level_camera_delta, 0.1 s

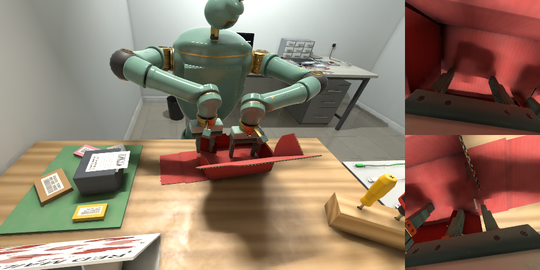R 32 456 536, 1 100 1, -98 1 -21, 38. L 183 483 543, 0 100 -1, -99 0 -15, 79. Base. Camera 498, 3 59 81, 100 -5 0

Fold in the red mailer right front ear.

R470502479500500500512 L501512501501500498501 B500500500
